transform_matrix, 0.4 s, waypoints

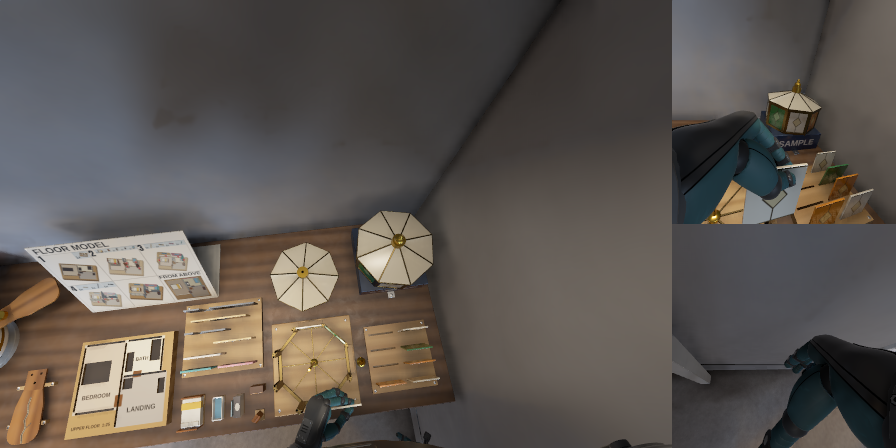R -157 -222 627, 22 31 -93, -50 -78 -38, 96, tips 15 -12 123, 21 106 124, 4 106 125, -13 107 122. L 49 -16 981, 5 -73 -69, -99 4 -12, 0, tips 16 -39 123, 20 -53 126, 5 -51 124, -12 -49 121. Base. Head -7 69. Camera 216 -7 1740, 36 -4 -93, -12 -99 0
right matrix: 0.840 -0.495 0.221 -0.157 -0.542 -0.782 0.307 -0.222 0.021 -0.378 -0.926 0.627; gripper: 0.096; thumb: 0.015 -0.012 0.123; index: 0.021 0.106 0.124; middle: 0.004 0.106 0.125; ring: -0.013 0.107 0.122
left matrix: -0.114 -0.992 0.048 0.049 -0.687 0.044 -0.726 -0.016 0.718 -0.115 -0.687 0.981; gripper: 0.000; thumb: 0.016 -0.039 0.123; index: 0.020 -0.053 0.126; middle: 0.005 -0.051 0.124; ring: -0.012 -0.049 0.121
base: 0.000 0.000 0.000
head: -0.118 1.200

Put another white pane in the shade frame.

right matrix: 0.839 -0.496 0.222 -0.157 -0.543 -0.782 0.306 -0.221 0.022 -0.377 -0.926 0.626
left matrix: -0.178 -0.982 0.069 0.028 -0.677 0.072 -0.732 0.057 0.714 -0.177 -0.678 0.971; gripper: 0.001; thumb: 0.019 -0.071 0.105; index: 0.019 -0.029 0.114; middle: 0.005 -0.042 0.119; ring: -0.011 -0.046 0.120
base: 0.000 0.000 0.001
head: -0.113 1.196
